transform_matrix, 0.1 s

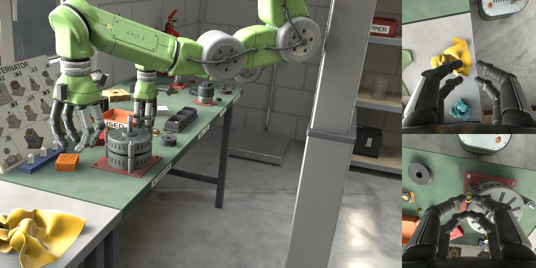R 458 -71 116, 0 0 -100, -18 98 0, 8, tips 18 -12 146, 18 11 146, -18 4 146, -18 -7 146. L 394 411 241, 0 0 -100, -99 17 0, 23, tips 18 20 147, 18 -20 147, -18 -19 147, -18 19 147. Base. Camera -107 1170 614, 27 -90 -36, -95 -31 8
right matrix: -0.984 -0.181 -0.002 0.458 -0.181 0.984 0.005 -0.071 0.001 0.005 -1.000 0.116; gripper: 0.008; thumb: 0.018 -0.012 0.146; index: 0.018 0.011 0.146; middle: -0.018 0.004 0.146; ring: -0.018 -0.007 0.146
left matrix: -0.170 -0.985 -0.004 0.394 -0.985 0.170 0.003 0.411 -0.002 0.005 -1.000 0.241; gripper: 0.023; thumb: 0.018 0.020 0.147; index: 0.018 -0.020 0.147; middle: -0.018 -0.019 0.147; ring: -0.018 0.019 0.147
base: 0.000 0.000 0.000

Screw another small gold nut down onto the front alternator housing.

right matrix: -0.953 0.302 -0.001 0.457 0.302 0.953 0.004 -0.080 0.002 0.004 -1.000 0.116; gripper: 0.000; thumb: 0.018 0.001 0.141; index: 0.018 -0.008 0.137; middle: -0.018 -0.015 0.136; ring: -0.018 0.012 0.136
left matrix: -0.170 -0.985 -0.004 0.393 -0.985 0.170 0.003 0.411 -0.003 0.004 -1.000 0.241; thumb: 0.018 0.020 0.146; index: 0.018 -0.019 0.147; ring: -0.018 0.019 0.146
